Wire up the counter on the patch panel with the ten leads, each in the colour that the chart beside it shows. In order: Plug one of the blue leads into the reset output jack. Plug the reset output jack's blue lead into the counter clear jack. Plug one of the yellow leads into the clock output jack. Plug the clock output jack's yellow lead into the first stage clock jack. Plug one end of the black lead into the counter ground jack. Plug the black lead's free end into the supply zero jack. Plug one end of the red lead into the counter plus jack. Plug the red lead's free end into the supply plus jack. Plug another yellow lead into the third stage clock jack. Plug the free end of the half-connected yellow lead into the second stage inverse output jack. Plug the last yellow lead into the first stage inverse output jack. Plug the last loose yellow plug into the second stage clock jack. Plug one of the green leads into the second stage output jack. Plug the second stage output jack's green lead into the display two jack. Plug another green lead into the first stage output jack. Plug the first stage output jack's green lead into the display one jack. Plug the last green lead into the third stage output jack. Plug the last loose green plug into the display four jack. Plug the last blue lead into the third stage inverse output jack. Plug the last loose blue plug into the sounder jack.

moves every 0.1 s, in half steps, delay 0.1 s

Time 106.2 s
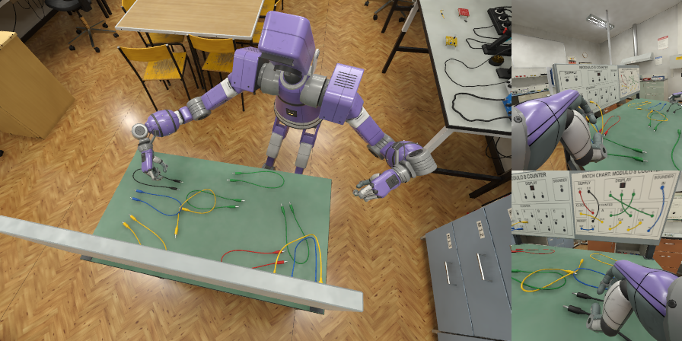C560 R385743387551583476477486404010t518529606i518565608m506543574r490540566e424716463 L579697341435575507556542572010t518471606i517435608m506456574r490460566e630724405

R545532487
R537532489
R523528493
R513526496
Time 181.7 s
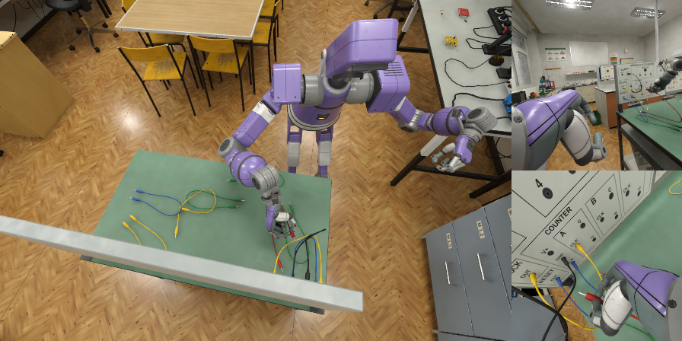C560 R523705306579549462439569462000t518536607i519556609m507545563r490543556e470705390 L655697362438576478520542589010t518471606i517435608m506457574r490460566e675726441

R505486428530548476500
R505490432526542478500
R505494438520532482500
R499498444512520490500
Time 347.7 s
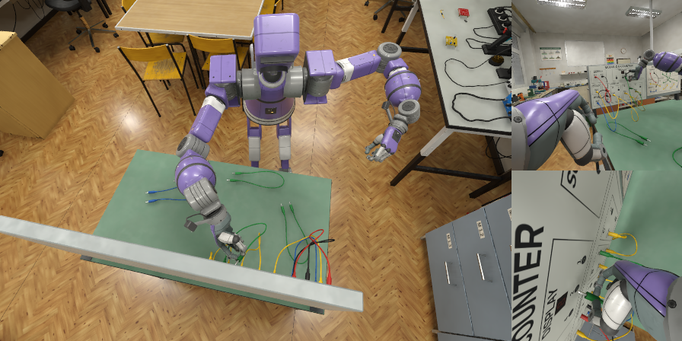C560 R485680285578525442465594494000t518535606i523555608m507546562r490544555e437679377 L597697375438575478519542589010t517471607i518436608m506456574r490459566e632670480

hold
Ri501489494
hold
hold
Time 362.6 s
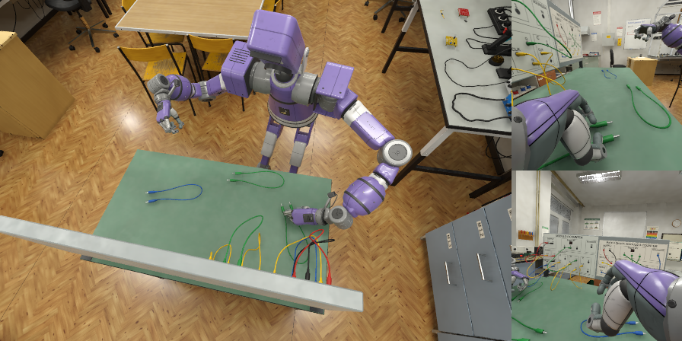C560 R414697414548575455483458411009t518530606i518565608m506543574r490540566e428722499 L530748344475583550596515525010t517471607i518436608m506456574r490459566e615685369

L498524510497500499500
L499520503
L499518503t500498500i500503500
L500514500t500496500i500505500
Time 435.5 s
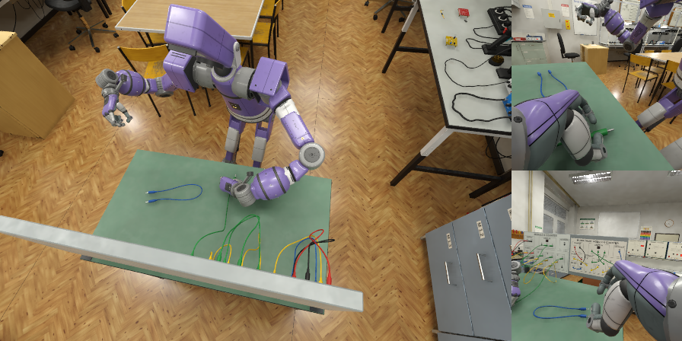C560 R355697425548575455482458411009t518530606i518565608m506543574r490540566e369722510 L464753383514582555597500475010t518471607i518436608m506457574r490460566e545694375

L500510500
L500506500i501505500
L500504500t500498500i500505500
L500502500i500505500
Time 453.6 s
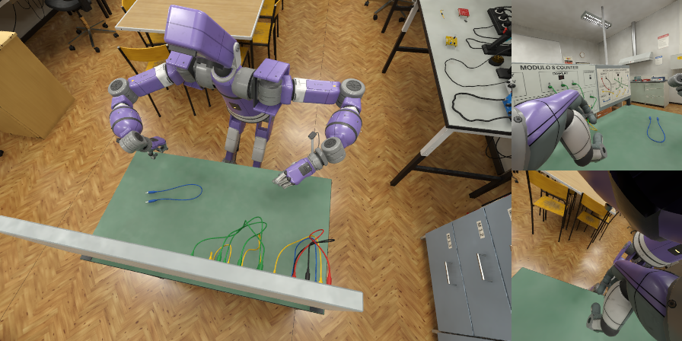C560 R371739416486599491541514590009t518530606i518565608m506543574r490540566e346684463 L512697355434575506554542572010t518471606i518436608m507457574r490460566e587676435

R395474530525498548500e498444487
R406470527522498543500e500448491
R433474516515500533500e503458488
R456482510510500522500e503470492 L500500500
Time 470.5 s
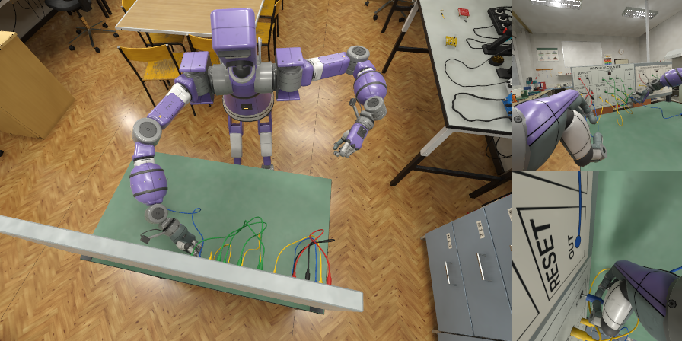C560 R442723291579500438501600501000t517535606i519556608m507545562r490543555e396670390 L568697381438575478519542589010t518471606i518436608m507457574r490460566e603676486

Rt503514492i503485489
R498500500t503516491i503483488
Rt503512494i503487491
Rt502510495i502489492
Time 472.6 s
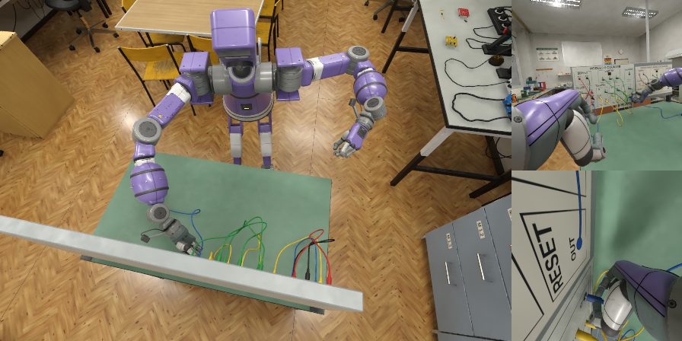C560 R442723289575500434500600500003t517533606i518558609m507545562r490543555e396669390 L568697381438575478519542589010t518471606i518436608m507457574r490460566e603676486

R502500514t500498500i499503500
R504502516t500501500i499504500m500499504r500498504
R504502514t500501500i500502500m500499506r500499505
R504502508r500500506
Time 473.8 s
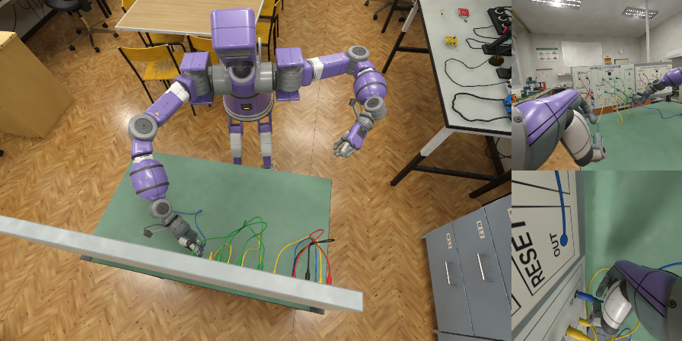C560 R443723293575500434500600500001t517535606i518559608m507543574r490540566e393667392 L568697381438575478519542589010t518471606i518436608m507457574r490460566e603676486

Ri501495500
Rt500502500i500495499
Rt501499500i500498499
Rt501507496i501492495m500500499r500500499
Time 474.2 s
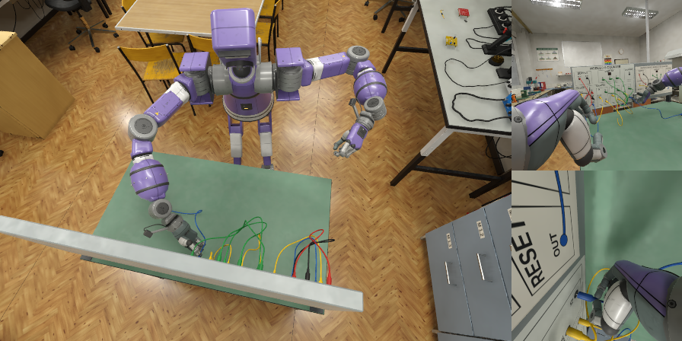C560 R443724293575500434500600500000t517536606i519554609m507543574r490540566e393667392 L568697381438575478519542589010t518471606i518436608m507457574r490460566e603676486

Rt502513492i503487491m500500497r500500497
R500500498t502517490i503484489
R498500492m500500497r500500497
R496500486m500500497r500500497
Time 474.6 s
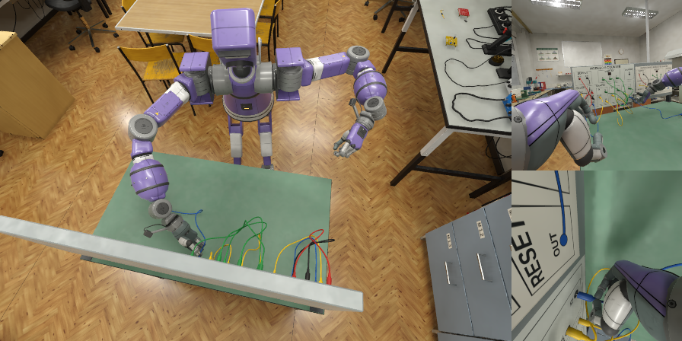C560 R443724293575500434500600500000t518537606i519553608m507543571r490540563e393667392 L568697381438575478519542589010t518471606i518436608m507457574r490460566e603676486

R494498480i503484488m500500497
R492498476m500500497r500500497
R492498474m500500497r500501497
R492498474
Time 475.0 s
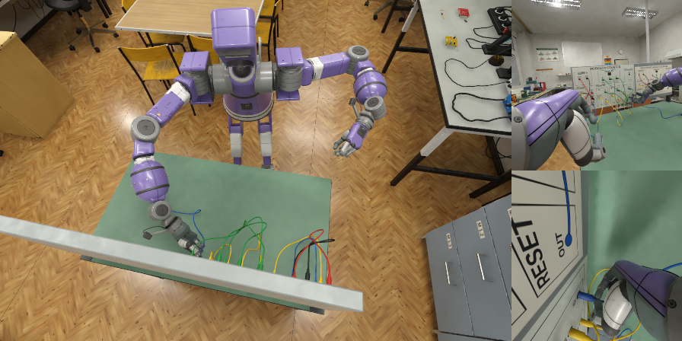C560 R443724291576501435500600501000t516537605i519553608m507543568r490540560e395669390 L568697382438575478519542588010t518471606i518436608m507457574r490460566e603676486

Rm500500497r500501498
hold
Rm500501498r500501498
hold
R492498478498502500500i503484490r500501499 L496502492
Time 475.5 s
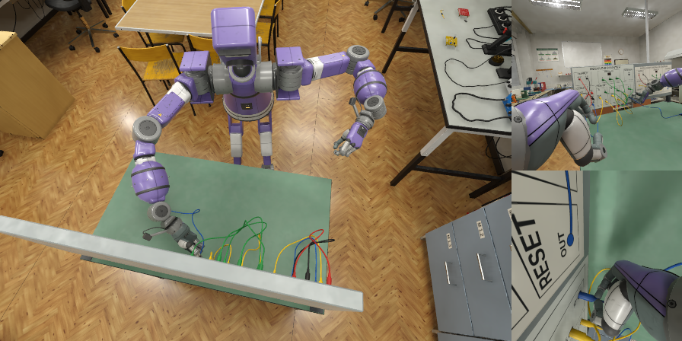C560 R443724291576501435500600501000t516537605i519553607m507544564r490542557e396669390 L568697382438575478519543588010t518471606i518436608m507457574r490460566e603676486

R496500490t503510495i502491494m500500502r500499502 L486504492504502498500
R500500500500500500500t502500499i500503498m500499507r500499505 L470506490508506496500
R500500502t502493501i499511500m500499505r500498509 L446508483514510494500
Rt502492501i499512500m499500508r500499508 L426512475522514490500
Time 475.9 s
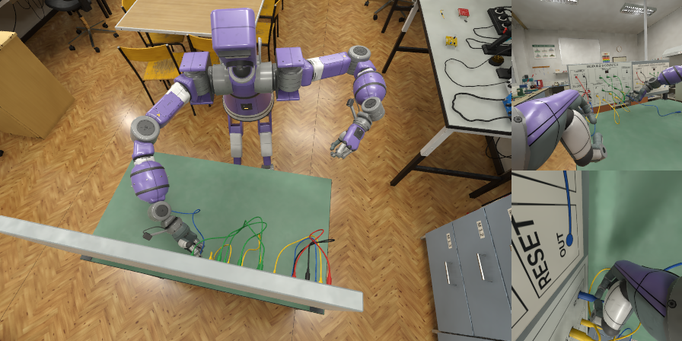C560 R443723291576501434500600501000t516537605i519554606m507543568r490541559e394668391 L564698380438577482523539589010t518471606i518436608m507457574r490460566e604674484

Rt501492502i498510501 L404516469532520484500
Rt500497501i499503501r500500502 L388518463538520478500
R492500506 L375520460540518471500
R480498518i500499500 L371520460538512468500
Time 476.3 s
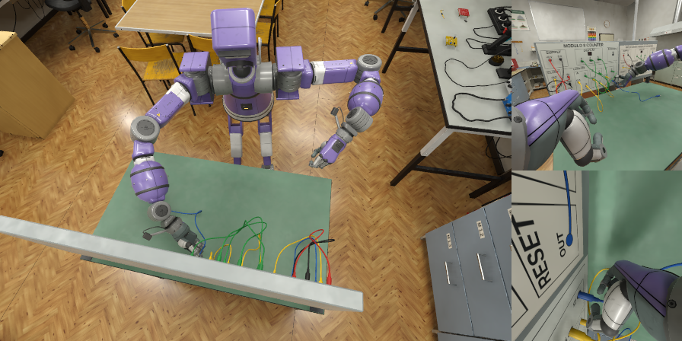C560 R443724292576501435500600501010t518529607i517565608m506544574r490540566e394668391 L543702374449585510539512591010t518471606i518436608m507457574r490460566e608670463

R460494535 L371520460530504466500e460498325
R445488551500498500500 L369520462522498468500e438486333
R431478561498494498500 L372520466510490472500e428482357
R423470567496490496500 L372524468502482480500e418484375
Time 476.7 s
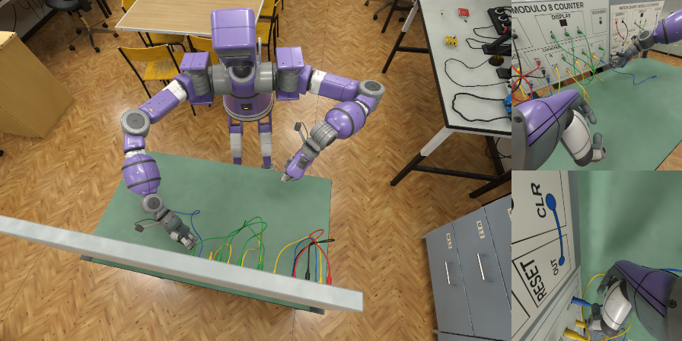C560 R433722300576501435500600501010t518529607i518565608m506544574r490540566e386665396 L516707366470590530541483590010t518471606i518436608m507457574r490460566e601670426

R421456567494486494500e431500575 L374522468494474492500
R425448565494484494500e439508575 L378522470488470502500
R425438563494484494500e447506575 L378524470484468514500
R429434557494484494500e461500563 L380524472482466524500
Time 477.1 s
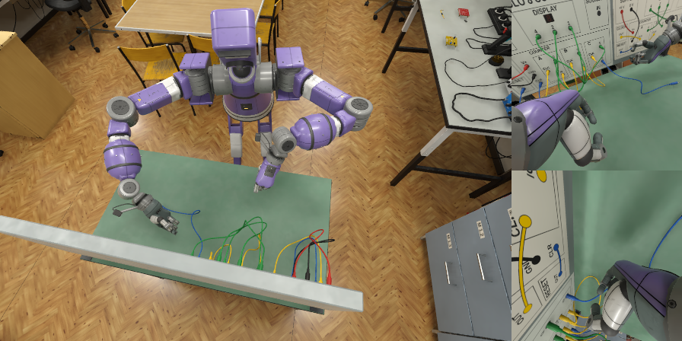C560 R417712314582495443504600497010t518529607i518565608m506544574r490540566e371665412 L490711358469593520522487597010t518471606i518436608m507457574r490460566e583667402

R433428553494484494500e471494554 L386524473486468530500
R435424551494486492500e477492548 L394522475488472532500
R443430545496486494500 L420518479492480526500
R453438539496488496500 L448514487496488518500
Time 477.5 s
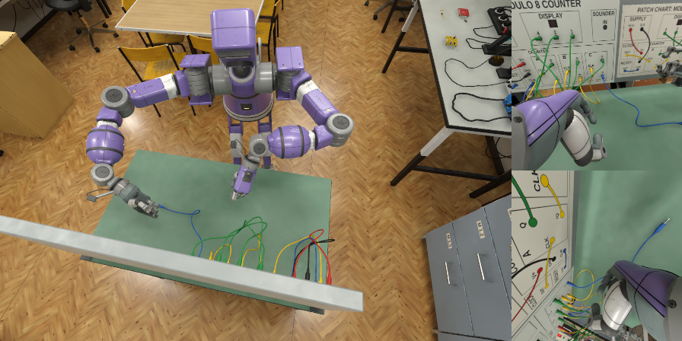C560 R402697325587489451509599494010t518529607i518565608m506544574r490540566e363664424 L465716352449586503503498600010t518471606i518436608m507457574r490460566e567674390

R468456526496492496500 L478508494498494508500
R480472516498494496500 L494504498
R490486506
hold
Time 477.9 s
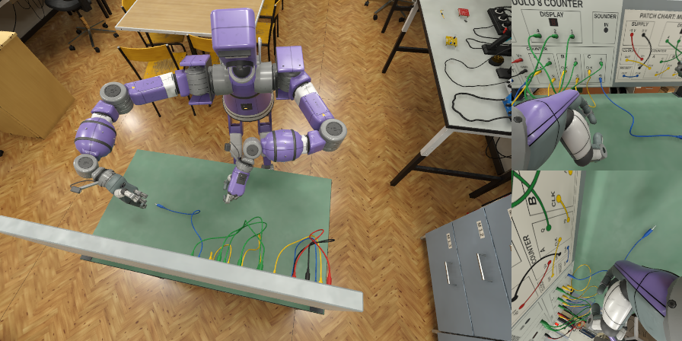C560 R396688331589486457512599493010t518529607i518565608m506544574r490540566e362663428 L461717350445583499499500600010t518471606i518436608m507457574r490460566e562679388

hold
hold
B500500498
B500499490
B500496476
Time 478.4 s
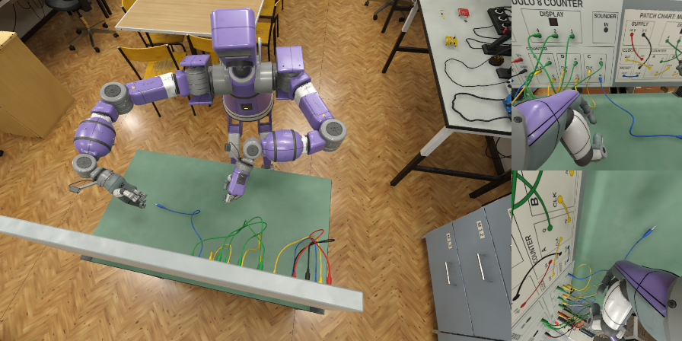C560 R396688331589486457512599493010t518529607i518565608m506544574r490540566e362663428 L460717350444583499499500600010t518471606i518436608m507457574r490460566e562679388

B501494461
B501492447
B500491437
B500490429
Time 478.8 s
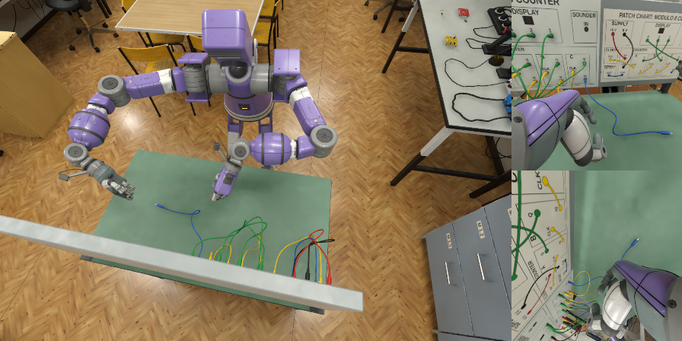C560 R379688340584486448511599491010t518529607i518565608m506544574r490540566e355663441 L445717353445583505509500600010t518471606i518436608m507457574r490460566e550679380

B501490429
B501490433
B500491440
R502500499 B500492448
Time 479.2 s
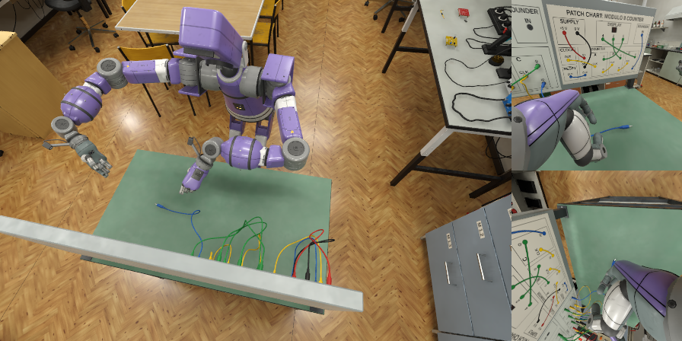C560 R349688364571486431509599489010t518529607i518565608m506544574r490540566e347663468 L417717363447583517530500596010t518471606i518436608m507457574r490460566e525679367

L501498502 B500495462
B500497478
hold
hold
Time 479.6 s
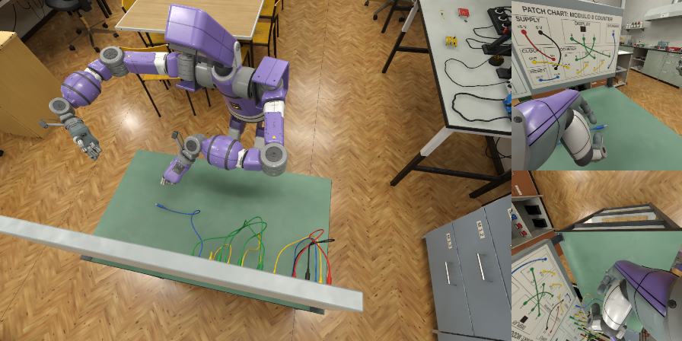C560 R334688382562486423508599488010t518529607i518565608m506544574r490540566e344663484 L401717372450583523541500591010t518471606i518436608m507457574r490460566e509679363

hold
hold
hold
L484514485
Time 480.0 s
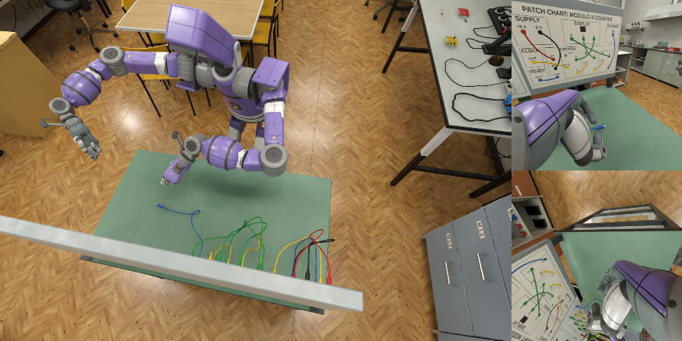C560 R334688381563486423508599488010t518529607i518565608m506544574r490540566e344663484 L401717371449583523541500591010t518471606i518436608m507457574r490460566e509679363

L469530468
L459542460
L455548457
L456552459e461520507
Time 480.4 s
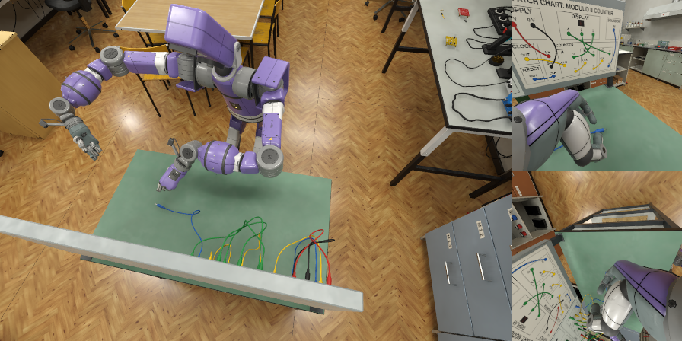C560 R334688381563486423508599488010t518529607i518565608m506544574r490540566e344663484 L394723365450583523541499591010t518471606i518436608m507457574r490460566e503684364

L459558460
L462564463
L466566467
L474566475
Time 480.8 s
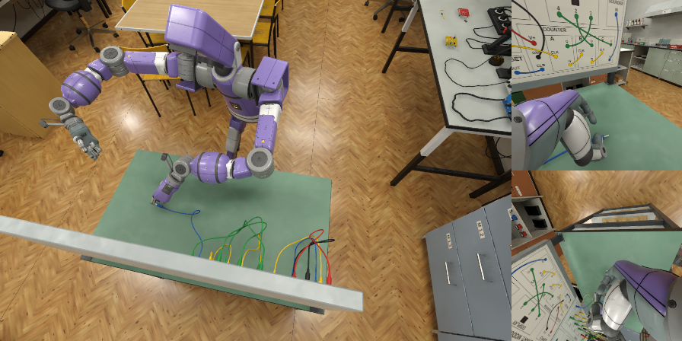C560 R334688381563486423508599488010t518529607i518565608m506544574r490540566e344663484 L387734357450583523541499591010t518471606i518436608m507457574r490460566e497688366

L482564482
L489556490e484524512
L493544495
L496530495
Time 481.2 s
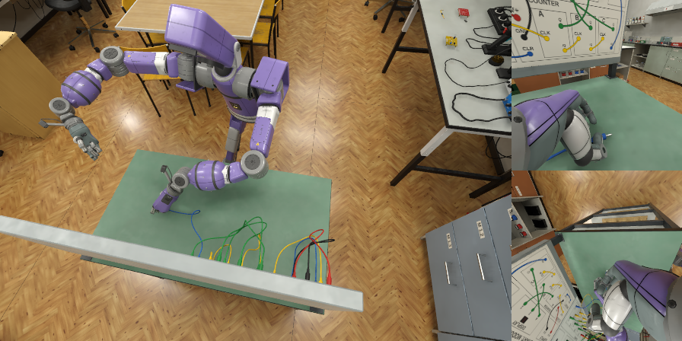C560 R334688381563486423508599488010t518529607i518565608m506544574r490540566e344663484 L383748353450583523541499591010t518471606i518436608m507457574r490460566e492695368

L499524498
L500518500
L500516500t500497500i500503500
L500512500t500495500i501505500
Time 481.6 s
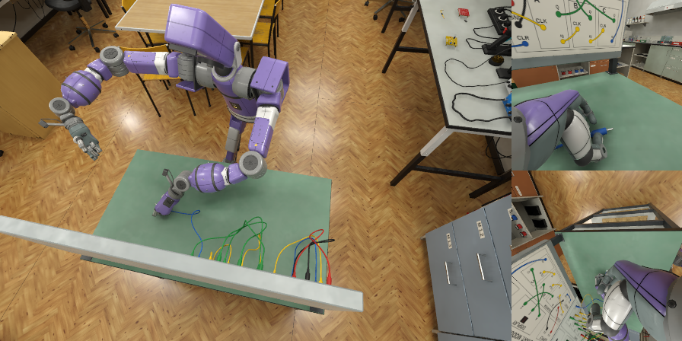C560 R334688381563486423508599488010t518529607i518565608m506544574r490540566e344663484 L382753353450583523541500591010t518471606i518436608m507457574r490460566e490697370

L500510500i501505500
L500506500i501505500
L500504500t500498500i500505500
L500504500i500505500
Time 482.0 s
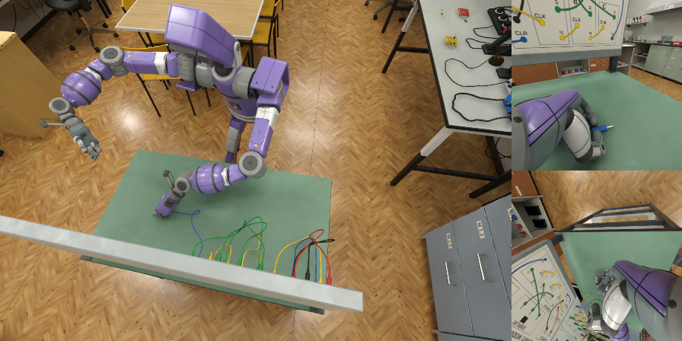C560 R334688381563486423508599488010t518529607i518565608m506544574r490540566e344663484 L382755353449583523541500591003t518466607i519441608m507457574r490460566e490699370

L500504500t500501500i500503500
L500506500t500498497i501504497m500500499r500500499
Lt501492495i502508494m500500497r500500497
L501498502t501485492i503515491
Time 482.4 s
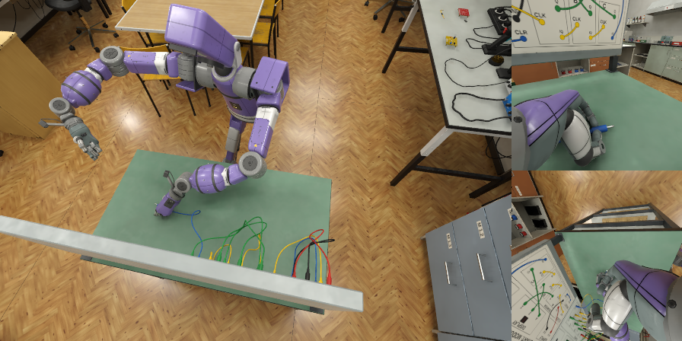C560 R334688381563486423508599488010t518529607i518565608m506544574r490540566e344663484 L382756353449583523541500591001t518466606i519444608m507457573r490460566e490699371

L502490499t501485492i503515491m500500497r500500497
L502488499t501487493i502514492m500500497r500500497
L500494500t501491496i501509495m500500497
Lt501493497i501507496m500500497r500500497
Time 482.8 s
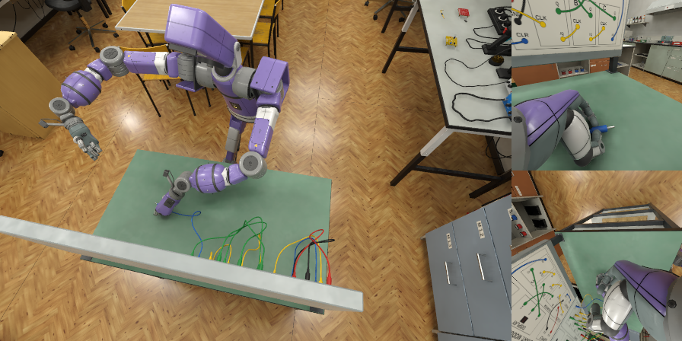C560 R334688381563486423508599488010t518529607i518565608m506544574r490540566e344663484 L382754353450583523541500591000t517466606i519444608m507457569r490460562e490699370

Lm500500497r500500497
Lt501492496i502508495m500500497
L500490500t501489494i502511493m500500497r500499498
L500478500m500500497r500499498
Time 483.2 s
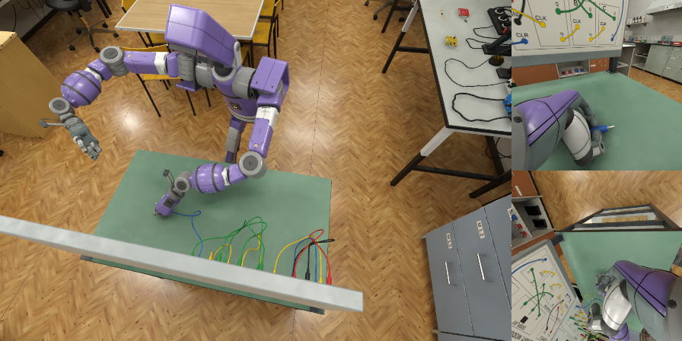C560 R334688381563486423508599488010t518529607i518565608m506544574r490540566e344663484 L382754353450583523541500591000t517466606i519444608m507456566r490460558e490698370

L500458500t502488494i501512493m500499498e504472489
L502440499r500499499e506460484
L514424487507494501500m500499499e518456482
L530422470514486502500r500498499e533460482
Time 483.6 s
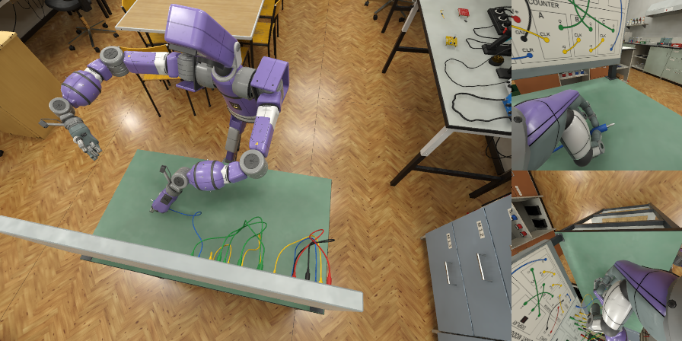C560 R334688381563486423508599488010t518529607i518565608m506544574r490540566e344663484 L382744353449583523541500591001t517466607i519444609m507456563r490459557e491693368

L544408452521476507500t502487493i503513492e546456480
L553410444529466510500t502484491i503515490e551460482
L556406437537460511500t502486492i503513491
L558414436541456511500t502487493
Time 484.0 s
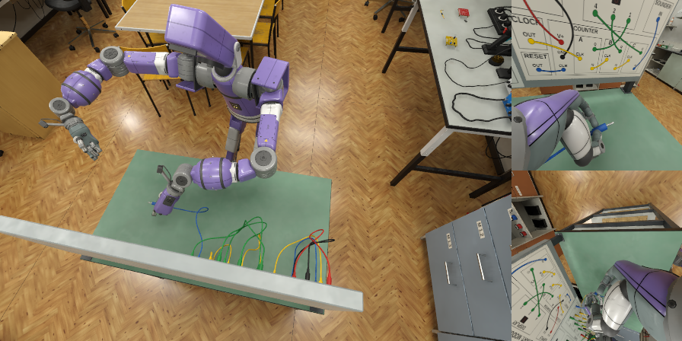C560 R334688381563486423508599488010t518529607i518565608m506544574r490540566e344663484 L392725342439575526521484596001t518466607i519444609m507455563r490457556e500684364

L555422440542454513500t502486492
L555428443542452513500t502487493
L553434448542452513500t502484491i504515490e530472497
L550438452542452513500t501486492i503513491
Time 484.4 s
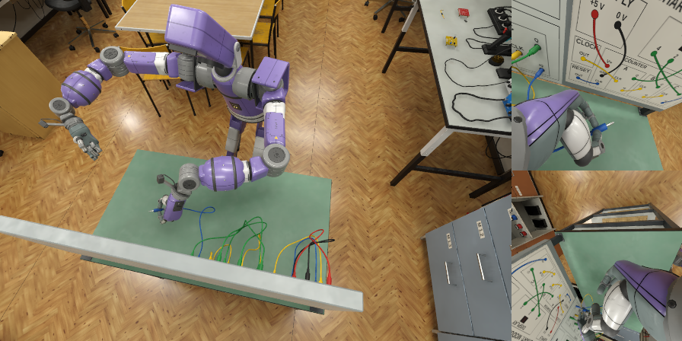C560 R334688381563486423508599488010t518529607i518565608m506544574r490540566e344663484 L404708330423560523492456589001t518466607i518444609m507455563r490457556e509679363

L549440454542452513500
L552442455544450512500t501487493
L552444460542452513500t502484491i504515489
L552444461542452513500t502482489i504517487
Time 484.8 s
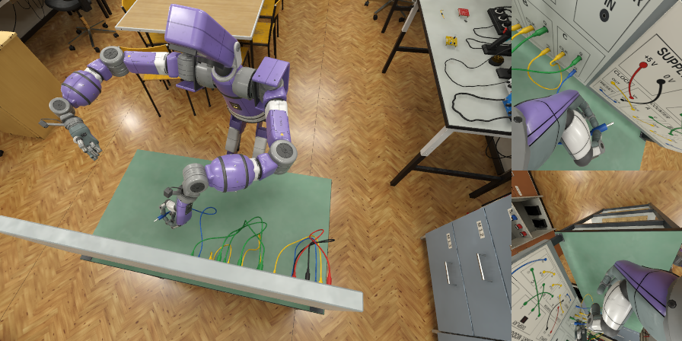C560 R334688381563486423508599488010t518529607i518565608m506544574r490540566e344663484 L414694320412546509470429564001t517466607i518444609m507455563r490457556e514674363

L555446462542454513500t503480487i505519485
L555444462541454511500t503477485i505521483e514466502
L555450462538456510500t503476483i505523481
L557452461534460510500
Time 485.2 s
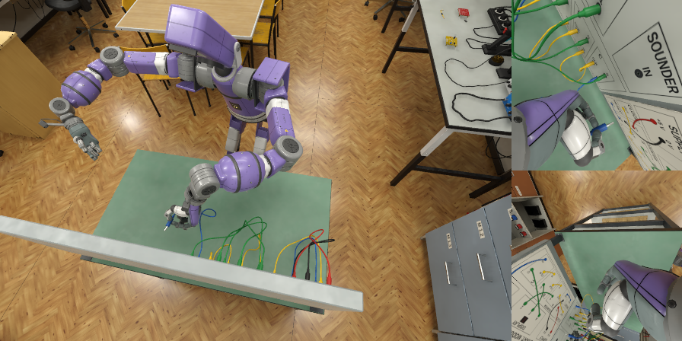C560 R334688381563486423508599488010t518529607i518565608m506544574r490540566e344663484 L426682311408537490462412527001t517466607i519444609m507455563r490457556e518669363

L552462464527470509500i505523481
L541472465520478506500t503477484i505522482
L521484461512486503500t502481488i504519486m500499499r499500499
L501492460t501485491i503515489m500499498r499499498
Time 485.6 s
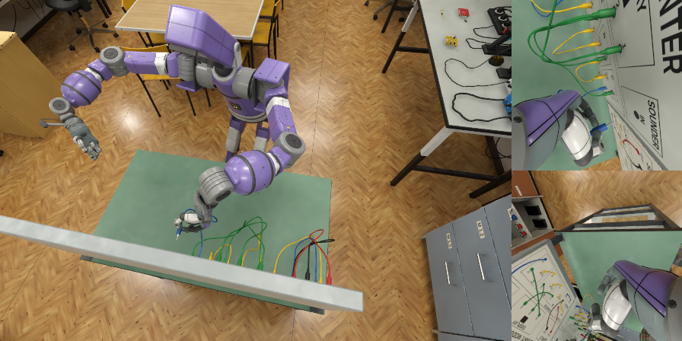C560 R334688381563486423508599488010t518529607i518565608m506544574r490540566e344663484 L437675303409534477465407502001t518465607i519444609m507455563r490457556e519664364

L492498466t501486492i503514490m500499499r500499499
L494500478i503515490
L498502487t501488494i503513492m500500501r500500501
L498500492
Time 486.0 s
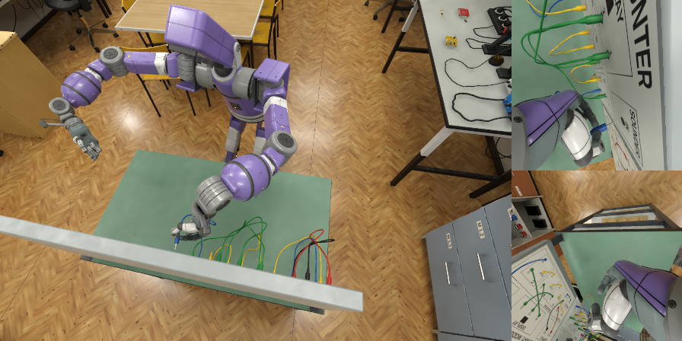C560 R334688381563486423508599488010t518529607i518565608m506544574r490540566e344663484 L436674297409534477465406501002t517466607i519444609m507454562r490456555e512662363

L498500496t501488493
hold
hold
hold
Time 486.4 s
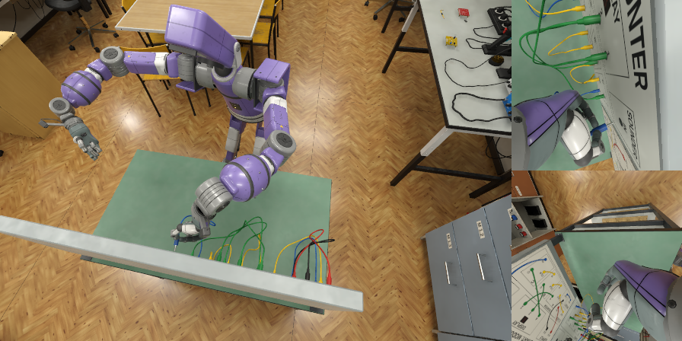C560 R334688381563486423508599488010t518529607i518565608m506544574r490540566e344663484 L435674296409534477465406501002t517466607i518445609m507454562r489456555e512662363

L501500497495504503500
L500500496489508505500
L501500493485508505500
L501500493487506504500
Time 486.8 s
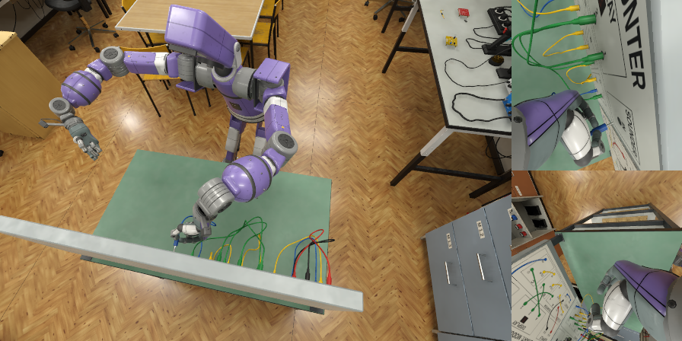C560 R334688381563486423508599488010t518529607i518565608m506544574r490540566e344663484 L435674296407531478467406507002t517466607i518445609m507454562r489456555e513663363

L500500491491504504500
L499502489
L498502487500500500500
L497500490
